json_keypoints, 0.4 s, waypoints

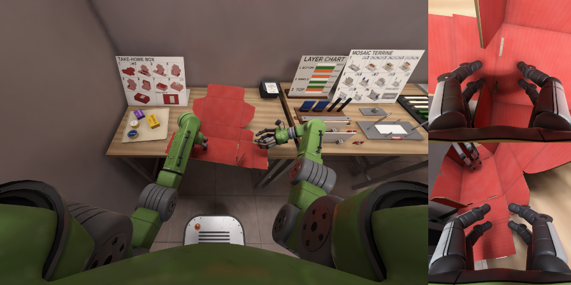R 537 -248 60, 13 81 -58, 92 -32 -24, 30, tips 18 -23 146, 18 23 147, -18 23 146, -18 -23 146. L 525 100 21, 17 -1 -98, -6 -100 0, 60, tips 18 38 147, 18 -38 147, -18 -35 147, -18 45 147. Base. Head 0 57. Camera 100 -1 718, 54 0 -84, 0 -100 0
{"right": {"points": [520.9, -344.4, 129.8, 513.8, -239.8, 66.4, 559.5, -255.7, 54.6], "thumb": [18.3, -22.7, 146.5], "index": [18.4, 23.1, 146.7], "middle": [-18.4, 23.2, 146.2], "ring": [-18.4, -23.0, 146.2]}, "left": {"points": [504.6, 101.7, 139.6, 522.7, 60.4, 21.5, 527.8, 140.0, 21.4], "thumb": [18.4, 37.6, 146.8], "index": [18.4, -38.1, 146.9], "middle": [-18.4, -34.9, 146.7], "ring": [-18.4, 44.8, 146.8]}, "base": [0.0, 0.0, 0.000], "head": [0.001, 1.002]}

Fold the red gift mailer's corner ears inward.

{"right": {"points": [599.7, -350.8, 116.4, 603.7, -243.8, 56.9, 639.8, -269.2, 34.3], "thumb": [18.4, -22.2, 146.5], "index": [18.4, 23.7, 147.1], "middle": [-18.4, 23.2, 146.1], "ring": [-18.4, -22.7, 146.2]}, "left": {"points": [502.9, 100.3, 128.7, 521.2, 59.0, 10.5, 526.1, 139.0, 10.5], "thumb": [18.4, 37.7, 146.8], "index": [18.4, -38.5, 146.9], "middle": [-18.4, -32.6, 146.6], "ring": [-18.4, 46.0, 147.8]}, "base": [0.1, 0.4, 0.001]}
